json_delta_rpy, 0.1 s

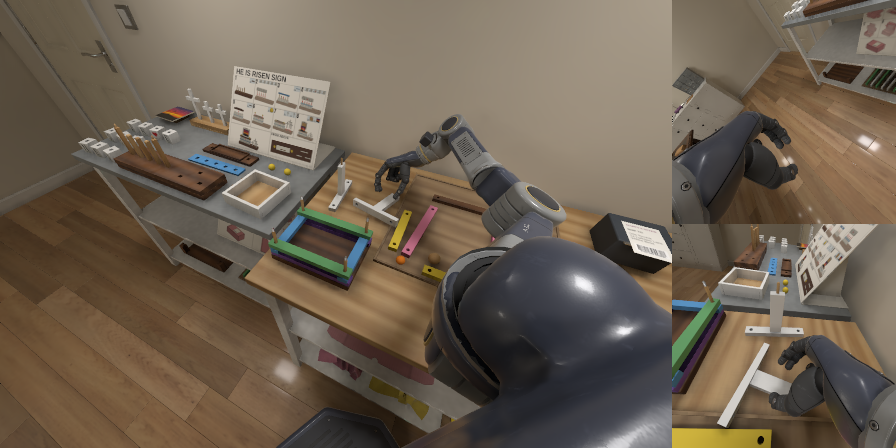R 507 -517 61, -16 45 -88, 98 21 -6, 44, tips 15 17 124, 24 77 126, 7 76 125, -10 40 66, -21 39 60. L 385 410 144, 0 0 -100, -99 -17 0, 32, tips 15 -23 124, 23 -70 125, 7 -70 125, -10 -40 66, -22 -39 59. Base. Head -34 46. Camera 99 -46 545, 57 -39 -72, -56 -83 0

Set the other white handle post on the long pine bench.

{"right": {"position": {"x": -0.6, "y": -0.1, "z": -2.5}}, "left": {"grip": 0.34}}
